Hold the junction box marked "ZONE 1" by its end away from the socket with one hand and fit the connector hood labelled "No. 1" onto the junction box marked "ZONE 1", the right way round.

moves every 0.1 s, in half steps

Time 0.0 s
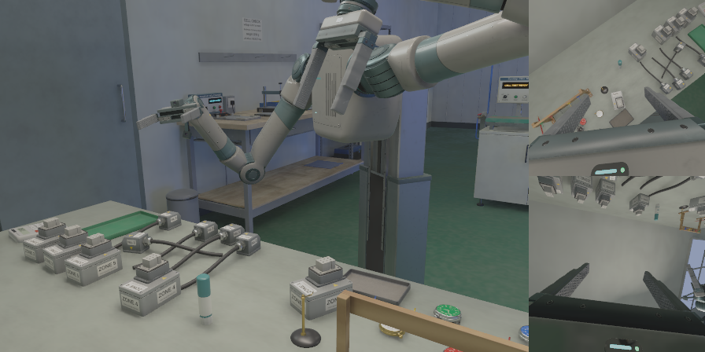C514 R424533558482507402598488482128e484591655 L524517448460590483460500591128e628480432

R501498504 L501498504
R501500502501498502500 L501500502
R501502497503498503500 L501504502499500498500
R502508493508494506500 L500512500501500497500
R501512489513492508500 L498518501503500495500
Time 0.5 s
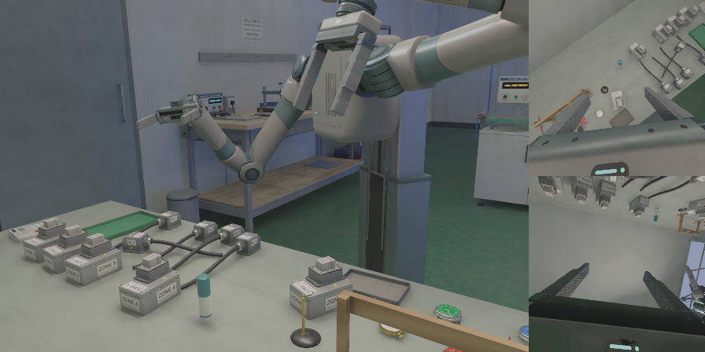C514 R424534557484509402598490483128e483590655 L524518448461590483460500591128e627480432

R499518485518488511500 L497526499504498492500
R500524481522484514500 L495534497505498490500
R498530475527480516500 L494542496506498487500
R499534471530478521500 L494548494506498485500
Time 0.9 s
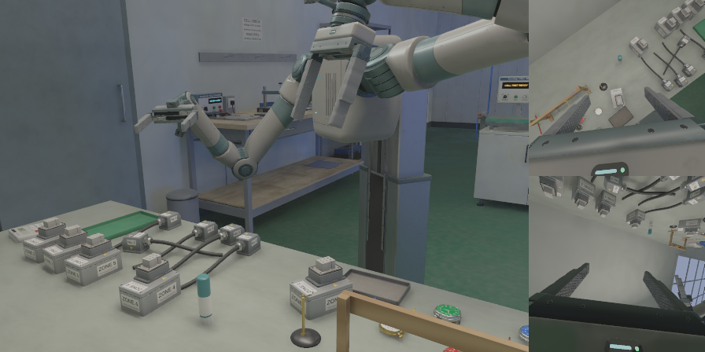C514 R424538553491520402600500491128e476585656 L523524447466593485459499591128e623482430

R499536471533478523500 L494552494508498485500
R499536471535476522500 L494552494508498485500
R499536471535476522500 L494552494508498485500
R497536472535476522500 L494552494506498485500
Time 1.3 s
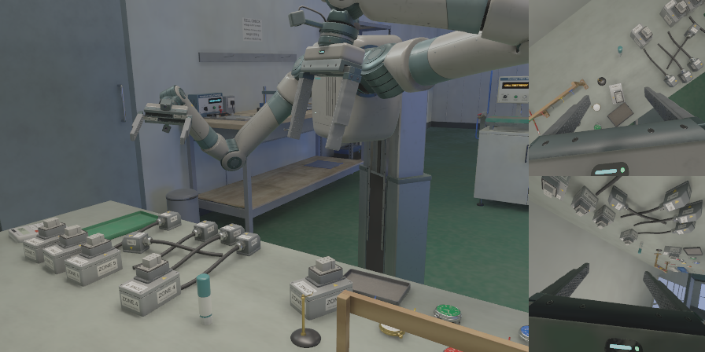C514 R424544548500537407599512505128e465576655 L522533446474596489458499591128e617486426

R497538473536476524500e449448467 L494552494506498485500
R495536474536476524496 L494552494508498485493
R497536473535476522500 L494552494508498485500
R495536474535476522491 L494552494508498485494
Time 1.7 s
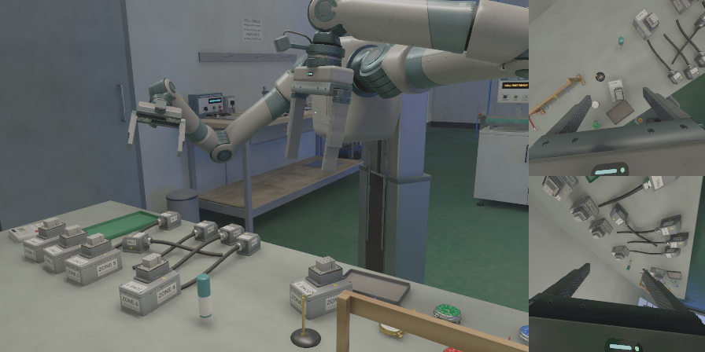C514 R423552542507559419594524526124e457567649 L520544444485599494456499590121e610493423

R494538475535476522500 L494552496506498487500
R494538475534476525491 L494552496506498487495
R494540475534478525500 L494552496504498488500
R494542475533478523492 L494552496506498485494
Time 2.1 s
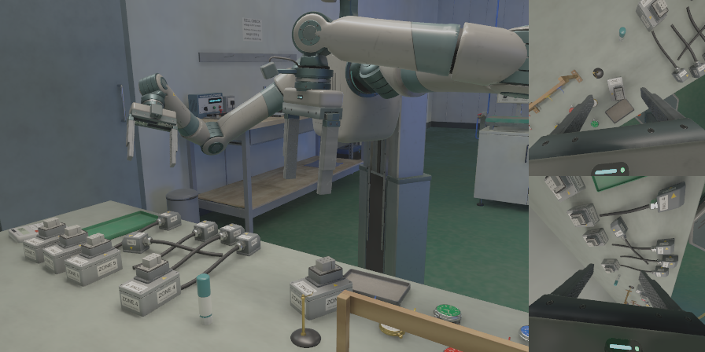C514 R421559537509575435585529545107e450557641 L518553443493600498455499589110e604500421

R492544475535478522500 L494552496506498487500
R490546476535476522492 L494552496506498487495
R490546476536476524500 L494552496504498488500
R490546478534476525492e488464434 L494552496504498488494
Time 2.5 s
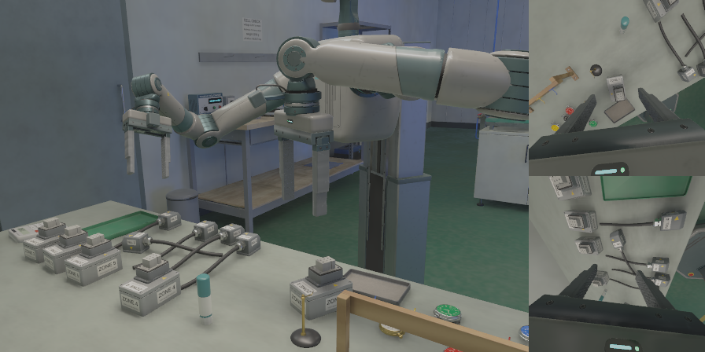C514 R419568532506588453573528562091e446549631 L517563441501600502454499589099e598508420

R490546478534476525500 L494552496504498488500
R490544476533476523491 L494552496504498488495
R490544476535476522500 L494552496504498488500
R488544477536476524492 L494550496506498487494
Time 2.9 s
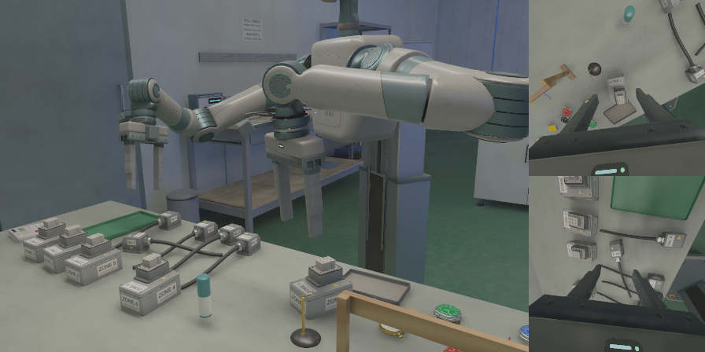C514 R417575528500596471560523576074e444543620 L516572440508600505453499588088e592516420

R488544477534476525500 L494550496506498487500
R488542477534476525500 L494552496506498487500
R488538477531478523500 L494548496505498490500
R489534479530480521500 L495544497503498491500
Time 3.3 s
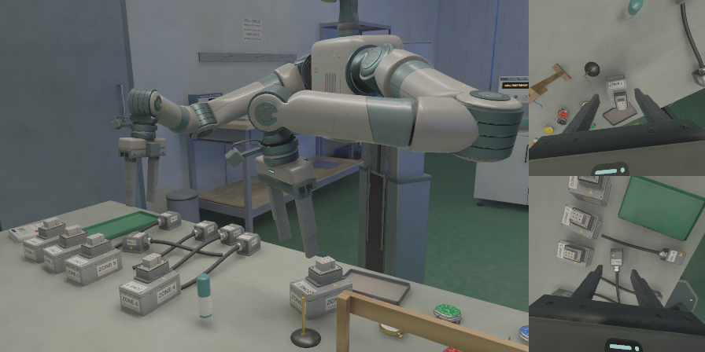C514 R415584522487599493544512589066e445537607 L514582439517598510452499588082e587524420

R492530482525482519500 L497538497503500491500
R493524485520486514500 L497532499502500493500
R494518489515488512500 L497524499503500495500
R496512493511492509500 L498514501
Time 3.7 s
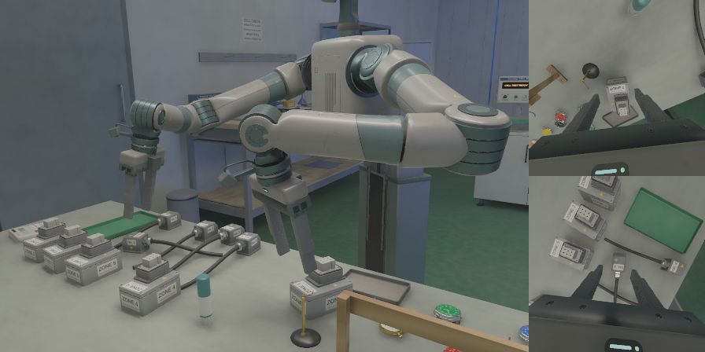C514 R413590519478597505534503594066e448534598 L514589438522597512451500587082e584528421

R497506497 L498508501501500497500
R500500500503498503500
hold
hold
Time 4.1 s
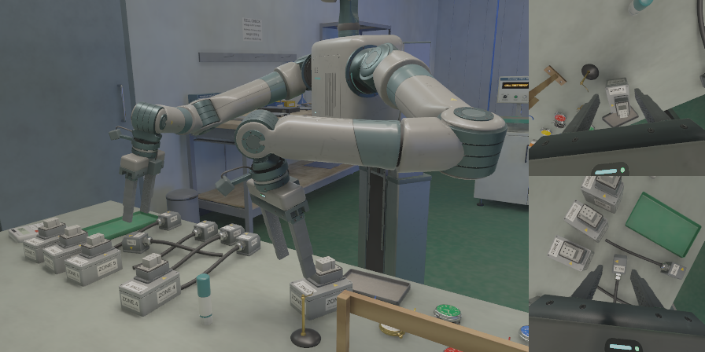C514 R413591518475597508532500595066e449534596 L513590438523596513451500587082e582530422

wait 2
L503496503
R504498505 L504494505
R504496505
hold
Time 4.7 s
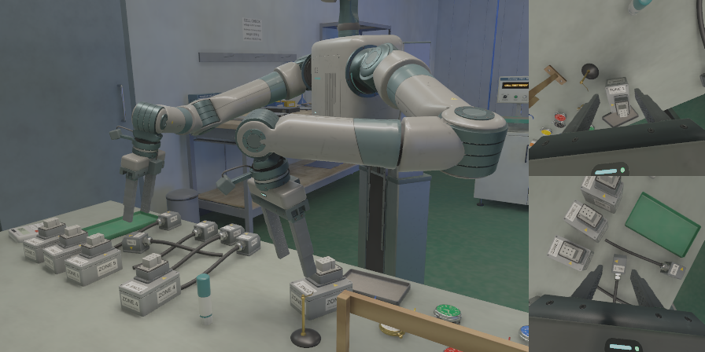C514 R413590519475597508532500595066e448534596 L513590438523597513451500587082e583529421

hold
hold
R502504506499500498500 L503508503
R502514512 L508520506
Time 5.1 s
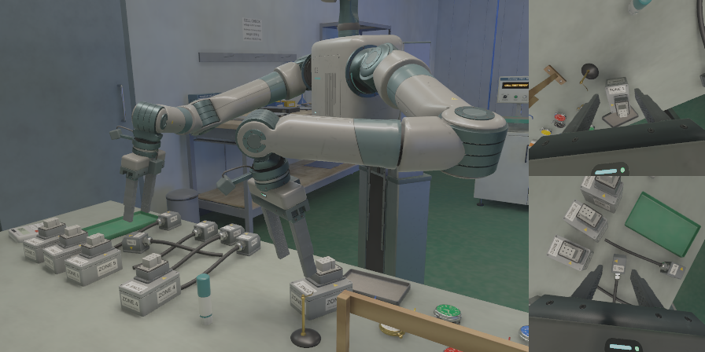C514 R413591519476597508532500595066e448534596 L514591438523597513451500587082e583529421

R499532517499500496500e506526511 L514538510
R496550518 L519554513
R491568518 L522566514500502500500
R486574515497500499500 L521572512
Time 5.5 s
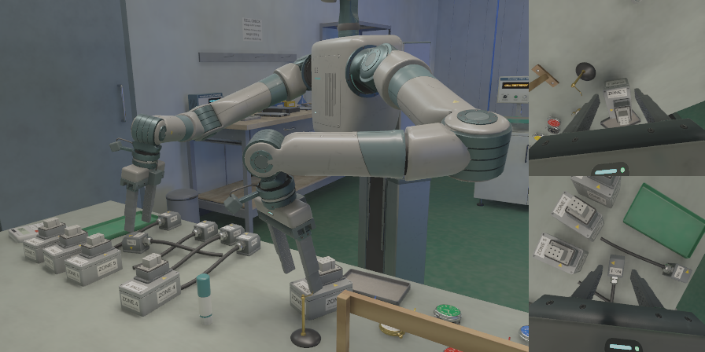C514 R412600522477597508532500595066e449539599 L517601440523596513452500588082e585531422

R487572511 L518564511
R488558508 L514552510
R493540504 L511534507
R495524504 L506520506
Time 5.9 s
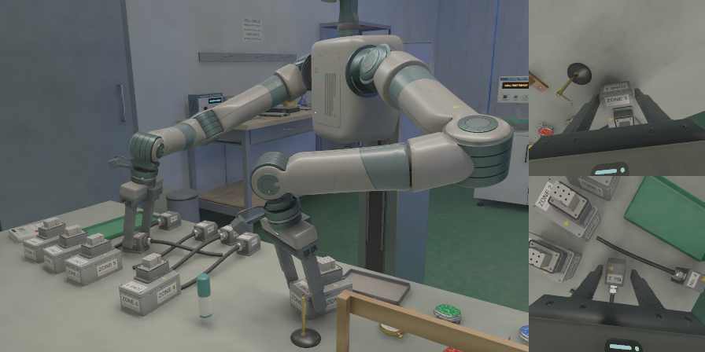C514 R410611522478597507532501595066e451543599 L519610441523596513452500588082e587533423

R497512505 L503510503
hold
hold
hold
R503498501500500500460 L503496501498500501460
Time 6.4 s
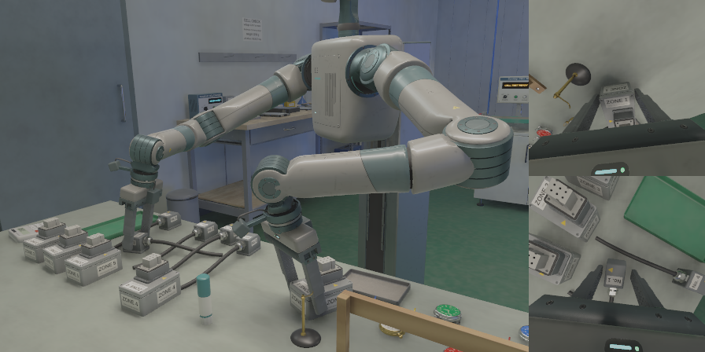C514 R409612523478597507532501595066e451544599 L519611441523596513452500588082e587534423

R503498501500500500460 L503496501498500501460
R503496501500500500460 L501496504500500500460
R501496502500500500490 L501498504500500500490
R501496502500500500490 L501496504500500500490
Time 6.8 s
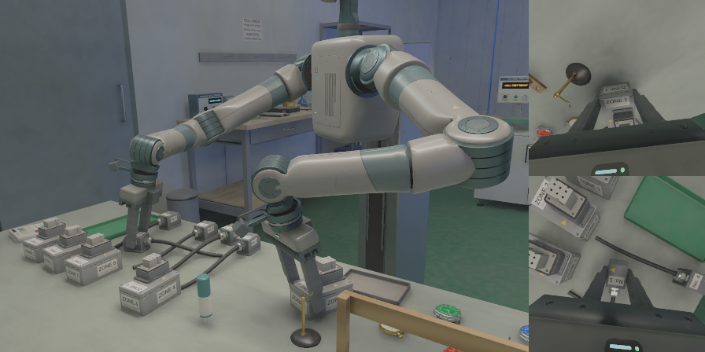C514 R409612523478597507532500595042e451544599 L519611441523596513452500588070e587534423

R501496504500500500490 L501496502500500500490
hold
hold
R501496502501500502500
R499490503501500504500 L501490502
